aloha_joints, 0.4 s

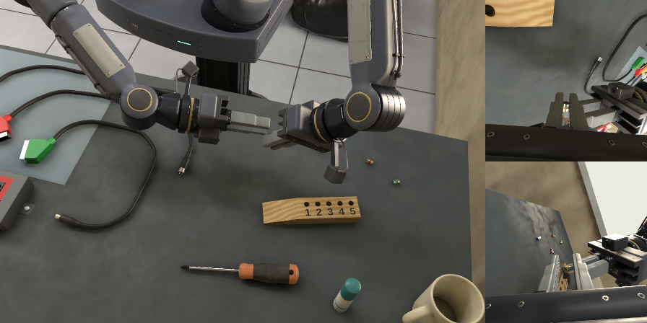R joints -17 87 40 60 30 45 -3, 407 355 104, -39 90 -19, 19 29 94, 19. L joints 42 33 5 81 14 80 -15, 428 387 97, 0 -66 -75, 44 -68 59, 8. Torso joints 466. Camera 924 528 779, -52 -21 -83, -41 91 3
[0.731, 0.572, 0.085, 1.407, 0.243, 1.398, -0.265, 0.08, -0.292, 1.526, 0.693, 1.044, 0.520, 0.786, -0.046, 0.17, 0.466]

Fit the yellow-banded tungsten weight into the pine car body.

[0.730, 0.572, 0.085, 1.407, 0.243, 1.398, -0.265, 0.00, -0.322, 1.557, 0.688, 0.985, 0.518, 0.800, -0.036, 0.17, 0.466]
